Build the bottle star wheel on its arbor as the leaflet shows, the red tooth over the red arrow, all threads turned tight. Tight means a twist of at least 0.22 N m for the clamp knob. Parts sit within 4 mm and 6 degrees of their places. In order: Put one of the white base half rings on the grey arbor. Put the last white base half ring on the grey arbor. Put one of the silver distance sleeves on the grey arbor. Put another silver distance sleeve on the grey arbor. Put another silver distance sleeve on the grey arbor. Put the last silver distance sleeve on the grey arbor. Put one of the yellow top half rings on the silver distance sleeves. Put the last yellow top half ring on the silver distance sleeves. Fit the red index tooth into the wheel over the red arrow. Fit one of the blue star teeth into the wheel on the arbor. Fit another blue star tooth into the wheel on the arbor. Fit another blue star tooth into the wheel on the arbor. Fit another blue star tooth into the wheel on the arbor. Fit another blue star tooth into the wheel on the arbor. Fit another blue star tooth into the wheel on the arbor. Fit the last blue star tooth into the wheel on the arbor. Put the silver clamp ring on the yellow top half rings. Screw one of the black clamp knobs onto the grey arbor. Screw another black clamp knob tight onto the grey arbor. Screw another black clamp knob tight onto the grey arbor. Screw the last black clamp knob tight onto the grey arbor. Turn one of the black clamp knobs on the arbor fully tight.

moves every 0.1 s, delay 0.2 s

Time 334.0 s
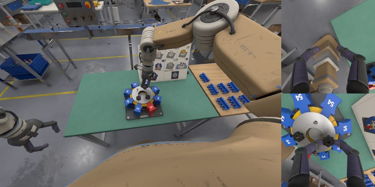C556 R507624350500600500549500587028t500478646i500522646e548529322 L396620266500600500528500596047t500532646i500468646e364530230 E483554

R501505499
R501506499
R502506499
R502505499
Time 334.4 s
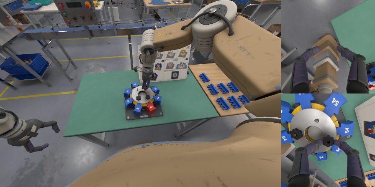C556 R507627350500600500542500591028t500478646i500522646e548530322 L396620266500600500528500596047t500532646i500468646e363530230 E483554

R502503499
hold
Rt500512496i500482494
Rt500514495i500479492
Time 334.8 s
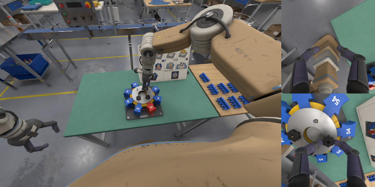C556 R507629350500600500542500591028t500478646i500522646e548532322 L396620266500600500528500596047t500532646i500468646e363530230 E483554

R501500498500503500500t500519492i500472488
R501500498500522501500t500528487i500460479
R501500499500543501500t500531484i500455473
R501500499500553500500t500532483i500453471
R500499499500556500500
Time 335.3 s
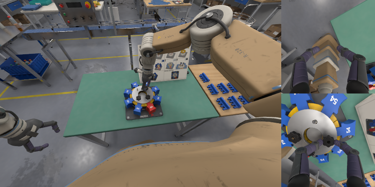C556 R507629350500600500553500585027t500479645i500522646e548532323 L396620267500600500528500596047t500532646i500468646e364530230 E483554

R500499500500555500500i500455472
R501499500500555500500
R501499500500555500500e497505499
R501499500500554500500
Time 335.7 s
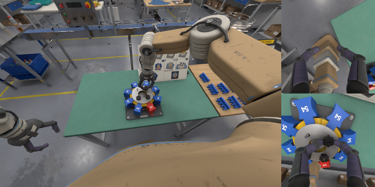C556 R507629350500600500598500521025t500479645i500521646e549537323 L396620267500600500528500596047t500532646i500468646e363530231 E483554

R502499500501554500500e498503500
R502499500501554500500e497498499
R502499500500555500500
R502499500500555500500e496503499
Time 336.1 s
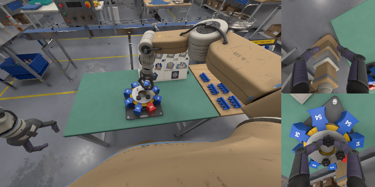C556 R507629350500600500582500443025t500479645i500521646e549539323 L396620267500600500528500596047t500532646i500468646e364530230 E483554

R503499500500554500500e497499498
R503499500500555500500
R503499499500553500500e498502499
R503499499501555500500e498500500
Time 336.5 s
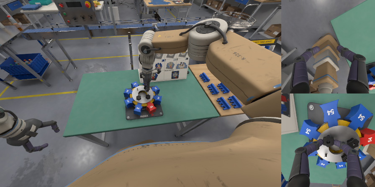C556 R507629350500600500514500401025t500479645i500521646e548538323 L396620266500600500528500596047t500532646i500468646e364530230 E483554

R503499499500554500500e497500500
R503499498500553500500e497502500
R503499498500555500500e498501499
R503499498500554500500e498499498
